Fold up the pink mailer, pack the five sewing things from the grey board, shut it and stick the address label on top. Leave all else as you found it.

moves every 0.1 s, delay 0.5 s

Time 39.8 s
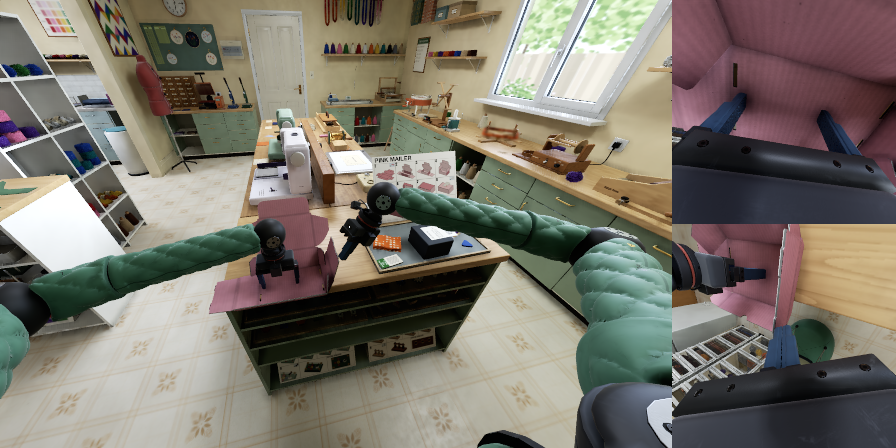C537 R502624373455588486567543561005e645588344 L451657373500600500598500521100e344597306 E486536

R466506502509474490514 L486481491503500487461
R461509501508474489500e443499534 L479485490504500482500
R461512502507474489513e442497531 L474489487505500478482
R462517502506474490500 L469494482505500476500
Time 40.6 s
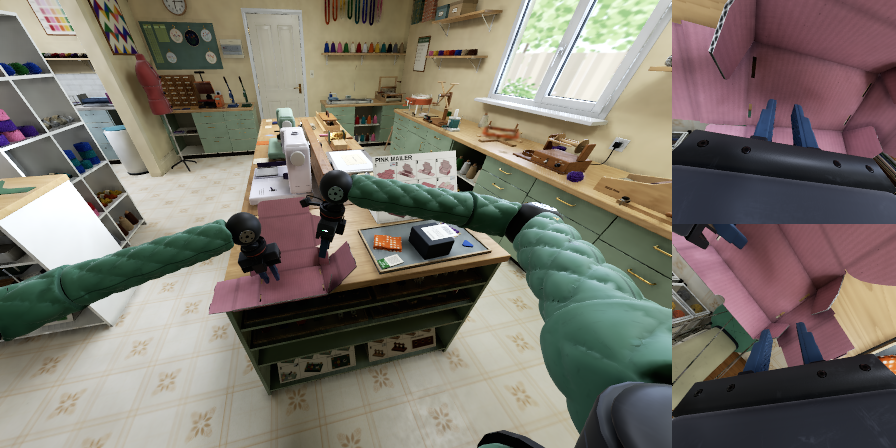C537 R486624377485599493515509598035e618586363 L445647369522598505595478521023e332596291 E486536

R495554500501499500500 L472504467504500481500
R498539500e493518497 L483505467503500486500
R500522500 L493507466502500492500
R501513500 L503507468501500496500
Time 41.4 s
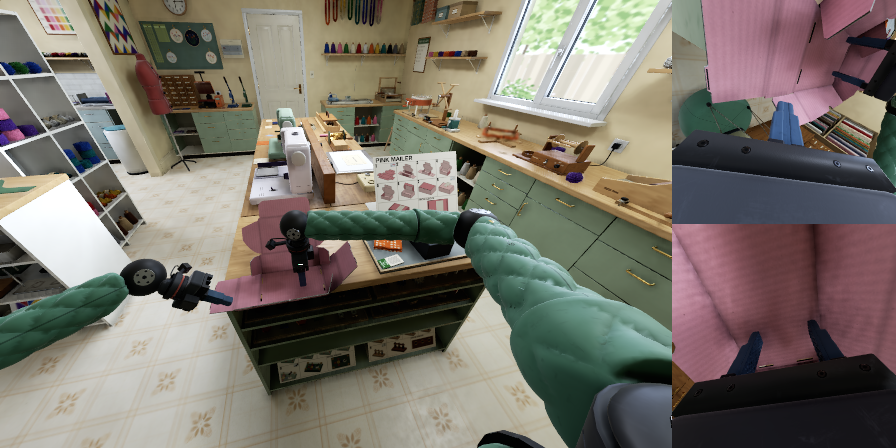C537 R469657379500600500479500598064e595597370 L421648345573566516565425514000e310595230 E486536

L526501512
L515496522
L499491530
L494488533500500500500
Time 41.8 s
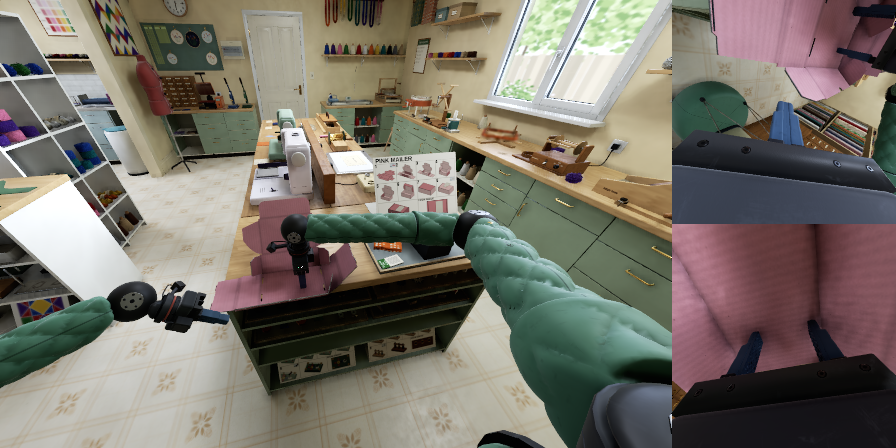C536 R469658380500600500479500598064e595598371 L423651336575564517563423513000e309595227 E486536

L500487532
L508488529
L516490526
L524493519e511509531
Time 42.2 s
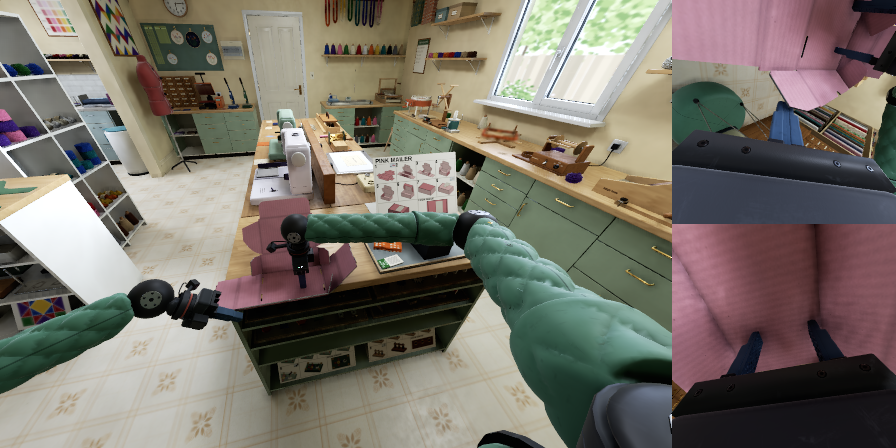C536 R469658380500600500479500598064e594598371 L431651341575564517563423513000e311599235 E486536

L528496512e511508528
L528498505
L523500503
L503499512500500501500
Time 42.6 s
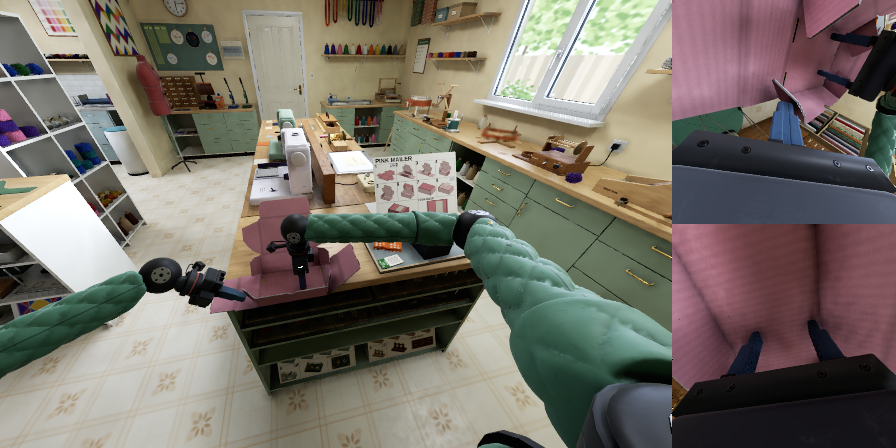C536 R469658380500600500479500598064e594598371 L431647356575564516563423513000e315604248 E486536

L485498523499500503500
L477498520499500503500
L476499509500500503500
L468499495500500503500
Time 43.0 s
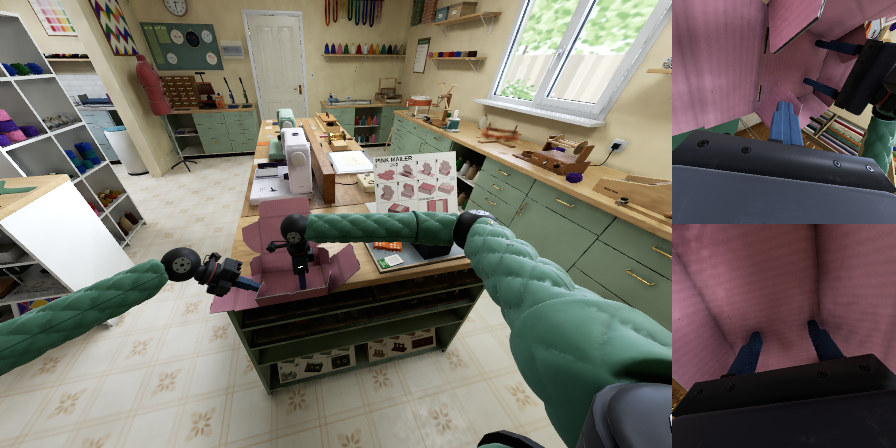C537 R469657380500600500479500598064e594598371 L441645360575564516563423513000e318605255 E486536

L457499486499500505500e486484475
L451500477499500505500e483478467
L453499471499500505516
L453499466499500505500
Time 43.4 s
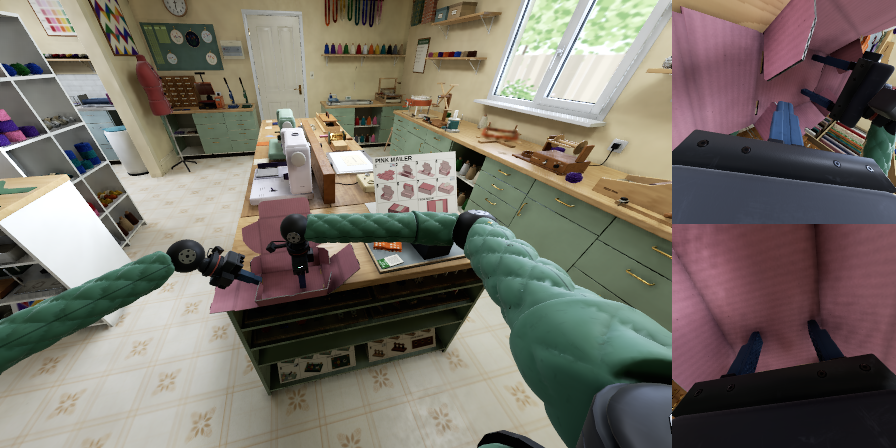C537 R468657379500600500479500598064e594598371 L436645367573567515565426514000e319605258 E486536

L458498466499500505535
L469499473499500504500
L484500484499500503507
R502512499 L494502492
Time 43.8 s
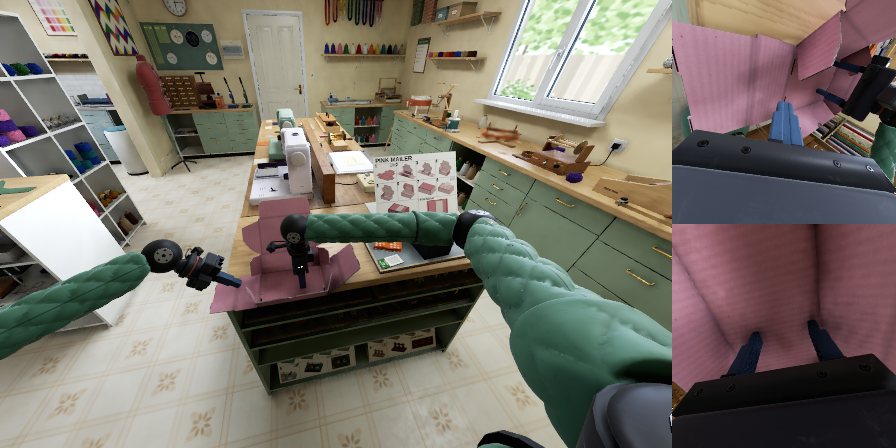C537 R469657380500600500479500598064e594597371 L420646362569571515569429515000e314599248 E486536

L499502496
L501501498
hold
hold
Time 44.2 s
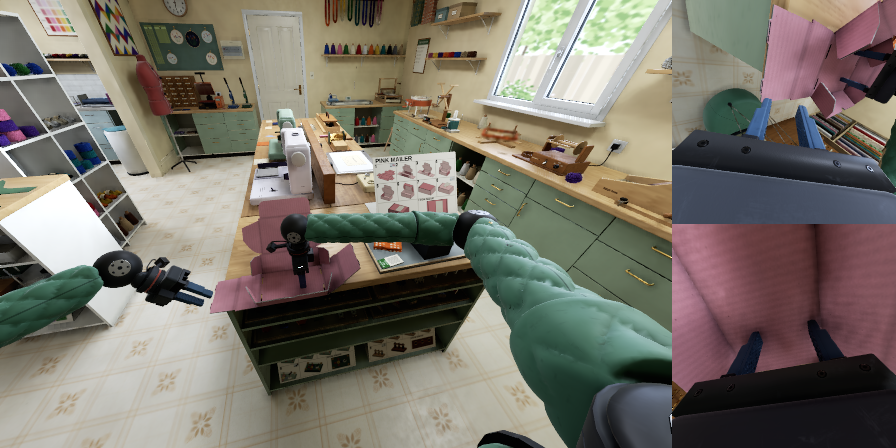C536 R469657380500600500479500598064e595598372 L402646349564575514574434516042e308589230 E486536

hold
L502502499
L506506499
L517518502
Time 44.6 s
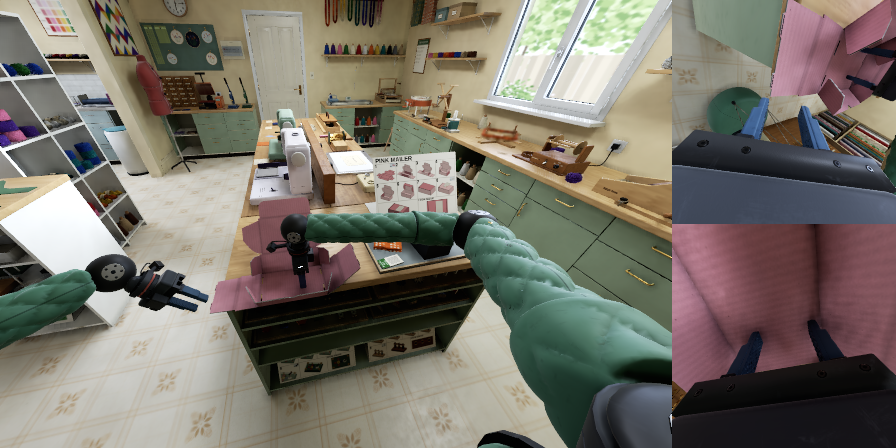C536 R469657380500600500479500598064e594598371 L401647347563576514574435516042e308588229 E486536

L526527505500500501505
L525524505
L517511503
L512487501500500500497e501499510
L512466501e499492509
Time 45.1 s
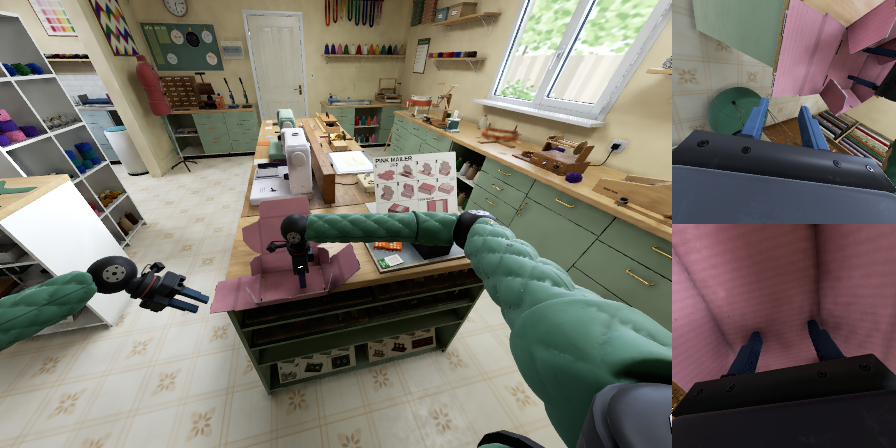C536 R469657380500600500479500598064e594598371 L402649347563576514574435516042e308591230 E486536

L515456503e499491511
L519457504e501494516
L523460507500500501500
L525465511499500503500
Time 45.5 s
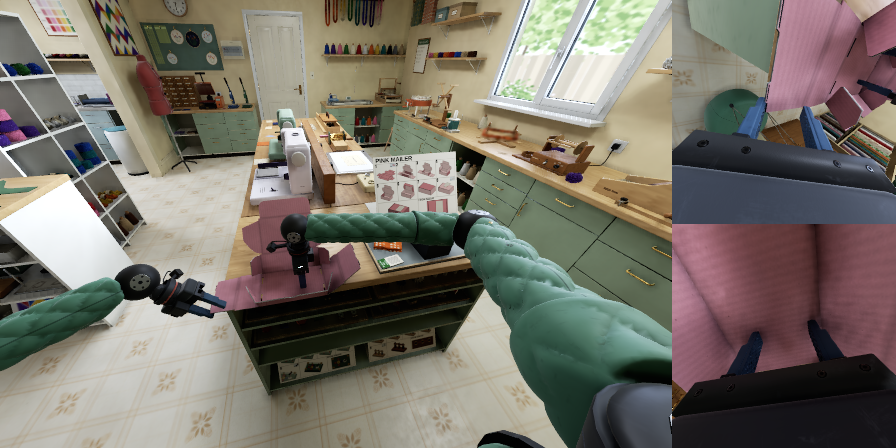C536 R469657380500600500479500598064e594598371 L410657348562577514575436516047e310596235 E486536

L525474517498500508500
L524483524497500513490
L523493528496501520500
L522501528495501525483
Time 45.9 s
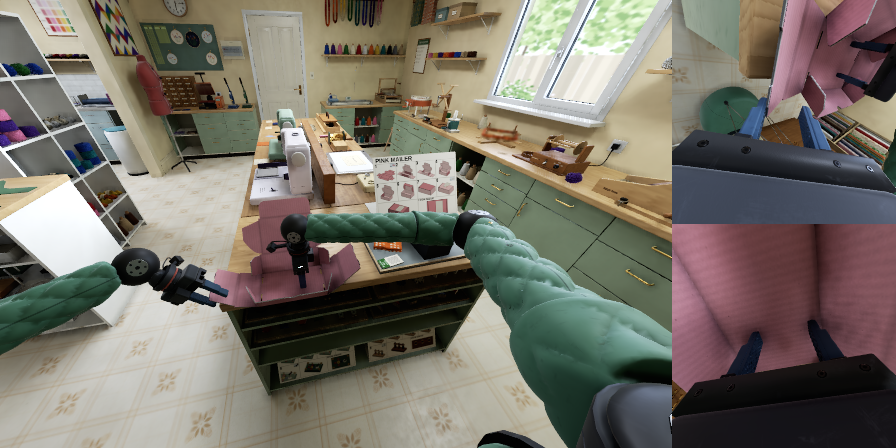C536 R469657380500600500479500598064e594598371 L417639350562577514575436516044e310591241 E486536

L521507525495500527500e533492574
L517512520495499526491e534490566
L512516512495500525500
L508519505496500522494
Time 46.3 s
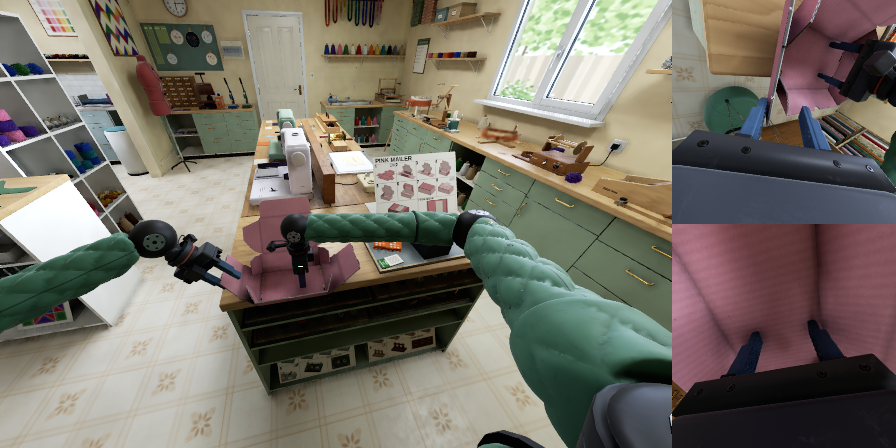C536 R469657380500600500480500598064e594597371 L427630358551585511583448518035e316591263 E486536

L504517501498500513500
L502513499499500505490
L500508499
hold
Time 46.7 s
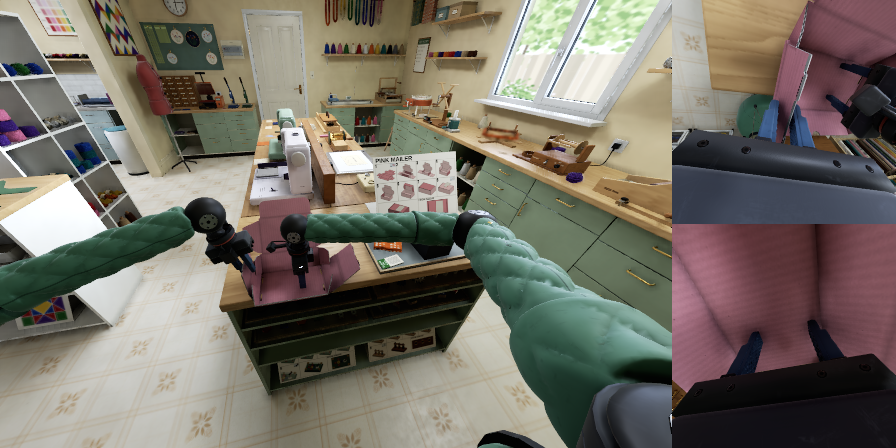C537 R468658380500600500480500598064e594598371 L434635367516599503596484521016e329588289 E486536

L500508499
L500509499
L500510499
hold
